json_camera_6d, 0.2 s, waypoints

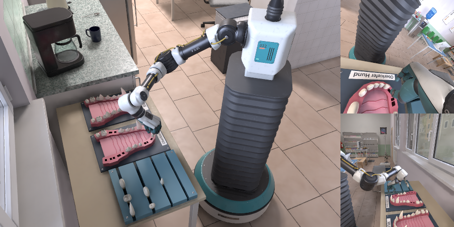R -85 89 1477, -1 72 69, 99 9 -7, 11, tips 15 28 125, 15 66 125, 7 42 70, -10 40 62, -22 41 56. Base. Camera 1145, 0 -72 -69
{"arm": {"position": [-0.085, 0.089, 1.477], "rotation": [0.111, -0.687, 0.718, 0.994, 0.086, -0.072], "gripper": 0.011, "thumb": [0.015, 0.028, 0.125], "index": [0.015, 0.066, 0.125], "middle": [0.007, 0.042, 0.070], "ring": [-0.010, 0.040, 0.062], "little": [-0.022, 0.041, 0.056]}, "base": [0.000, 0.000, 0.000]}

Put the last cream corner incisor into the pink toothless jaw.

{"arm": {"position": [-0.078, 0.108, 1.448], "rotation": [0.452, -0.612, 0.648, 0.892, 0.314, -0.326], "gripper": 0.013, "thumb": [0.016, 0.027, 0.125], "index": [0.015, 0.067, 0.125], "middle": [0.007, 0.042, 0.072], "ring": [-0.010, 0.039, 0.064], "little": [-0.022, 0.041, 0.058]}, "base": [0.000, 0.000, 0.000]}
